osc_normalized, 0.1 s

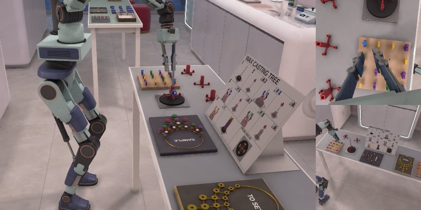R 546 -148 94, 12 -34 -93, -85 -52 8, 26. Base. Camera 516 -1766 658, -1 90 -43, 100 3 3

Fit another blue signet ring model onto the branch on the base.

[0.008, 0.085, -0.019, -0.029, -0.037, -0.106, 0.62, 0.000, 0.000, 0.000]
